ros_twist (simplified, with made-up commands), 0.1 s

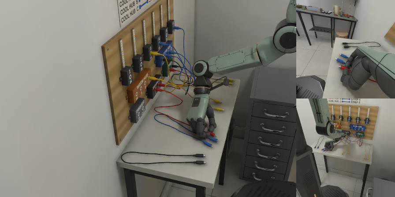R 292 226 -2, -40 -5 -91, -5 100 -3, 0, tips 23 44 127, 25 69 130, 8 52 78, -14 49 69. Base. Camera -223 1052 780, 61 -59 -53, -72 -69 -6

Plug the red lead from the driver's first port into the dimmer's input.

twist: {linear: {x: 0.001, y: 0.000, z: 0.057}, angular: {x: 0.00, y: 0.00, z: 0.00}}
gripper: {position: 0.000}
thumb: {thumb_x: 0.000, thumb_y: -0.014, thumb_z: 0.012}
index: {index_x: -0.005, index_y: 0.010, index_z: 0.013}
middle: {middle_x: 0.000, middle_y: 0.000, middle_z: 0.000}
ring: {ring_x: 0.000, ring_y: 0.007, ring_z: -0.009}
cmd_vel: {linear: {x: 0.000, y: 0.000}, angular: {z: 0.00}}
